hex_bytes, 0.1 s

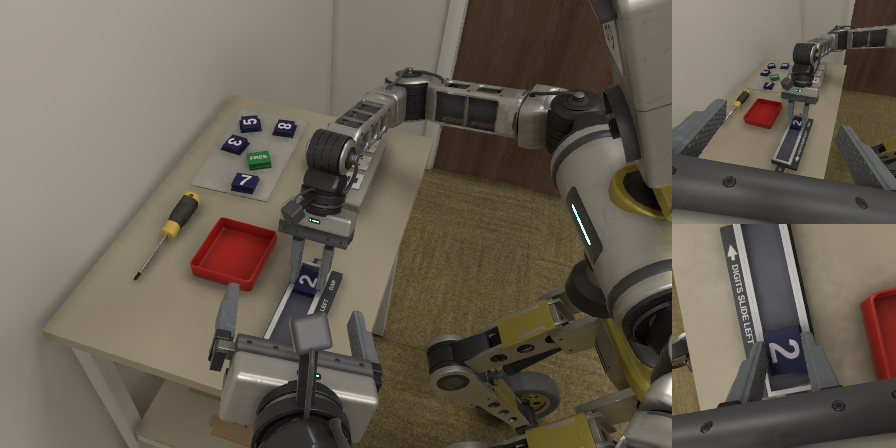R -18 707 557, -14 90 -42, -95 -1 31, 35. L -22 431 297, -8 32 95, 95 30 -2, 110. Base. Camera 745, 3 72 69, 100 -4 0

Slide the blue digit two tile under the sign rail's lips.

8AB803855800800800CA8800800800800800800000800800800
